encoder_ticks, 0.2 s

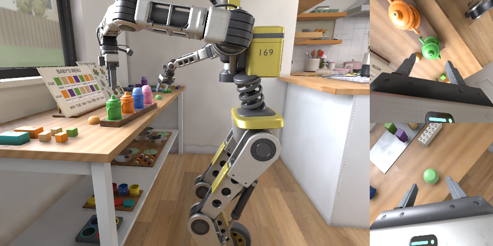R joints 73 82 -90 67 75 -42 34, 459 -685 874, 45 -37 -82, -63 -78 0, 72. L joints 101 3 -101 62 104 -86 -90, 517 -10 970, 1 0 -100, -54 84 0, 74. Torso joints 390. Base. Camera 104 897 1061, 12 -96 -26, -99 -12 0
2873,2986,1024,2812,2898,1572,2436,72,3194,2086,895,2754,3231,1073,1019,74,390,0,0,2048

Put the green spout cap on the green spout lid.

2834,2914,1021,2694,2960,1620,2376,72,3194,2086,895,2755,3231,1073,1019,74,390,0,0,2048
